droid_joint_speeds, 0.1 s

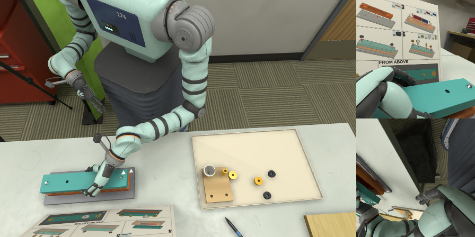R joints -9 18 -21 134 -138 75 -52, 307 -19 133, 43 87 25, -21 36 -91, 81, tips 13 -10 103, 18 89 104, 3 90 105. L joints 14 14 -16 111 19 -59 95, 532 115 75, 42 -68 -60, -84 -54 1, 50, tips 13 -6 105, 18 -69 105, 3 -69 105. Torso joints 219. Base. Camera 550 440 792, -45 -21 -87, -47 88 3

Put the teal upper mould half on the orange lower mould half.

[0.00, 0.00, 0.00, 0.00, 0.00, 0.00, 0.00, 0.00, 0.000, 0.000, 0.000, 0.000, 0.000, 0.000, 0.000, 0.000, 0.000, -0.03, 0.01, -0.02, -0.12, -0.07, 0.18, -0.04, 0.56, 0.000, 0.000, 0.000, 0.000, 0.000, 0.000, 0.000, 0.000, 0.000, 0.000, 0.000, 0.000, 0.00]
